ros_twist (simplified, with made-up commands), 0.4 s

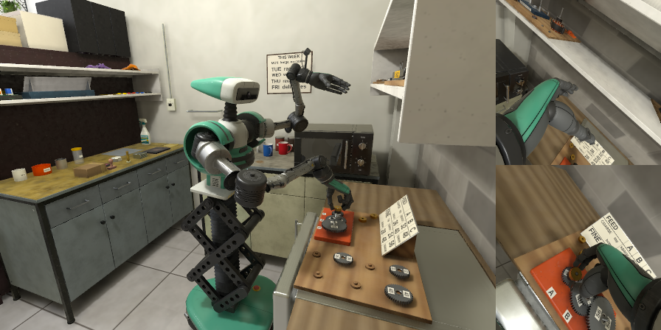R 516 -12 923, 0 0 -100, 91 42 0, 31, tips 15 24 124, 23 69 126, 6 69 125, -10 40 64, -22 40 58. L 470 210 1399, 73 -55 -41, -59 -81 4, 96, tips 15 12 123, 21 -106 124, 4 -106 125, -13 -107 122, -28 -104 102. Base. Camera 593 -1080 1409, -39 88 -28, 92 40 -3

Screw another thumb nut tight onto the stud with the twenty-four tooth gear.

right_twist: {linear: {x: 0.034, y: 0.006, z: 0.059}, angular: {x: -0.02, y: 0.00, z: 0.13}}
right_gripper: {position: 0.035}
right_thumb: {thumb_x: 0.000, thumb_y: -0.003, thumb_z: 0.000}
right_index: {index_x: 0.001, index_y: 0.005, index_z: 0.000}
right_middle: {middle_x: 0.003, middle_y: 0.009, middle_z: 0.003}
right_ring: {ring_x: 0.000, ring_y: 0.000, ring_z: 0.004}
right_little: {little_x: 0.001, little_y: -0.003, little_z: 0.005}
left_twist: {linear: {x: 0.000, y: 0.000, z: 0.000}, angular: {x: 0.00, y: 0.00, z: 0.00}}
left_gripper: {position: 0.096}
left_thumb: {thumb_x: 0.000, thumb_y: 0.000, thumb_z: 0.000}
left_index: {index_x: 0.000, index_y: 0.000, index_z: 0.000}
left_middle: {middle_x: 0.000, middle_y: 0.000, middle_z: 0.000}
left_ring: {ring_x: 0.000, ring_y: 0.000, ring_z: 0.000}
left_little: {little_x: 0.000, little_y: 0.000, little_z: 0.000}
cmd_vel: {linear: {x: 0.000, y: 0.000}, angular: {z: 0.000}}
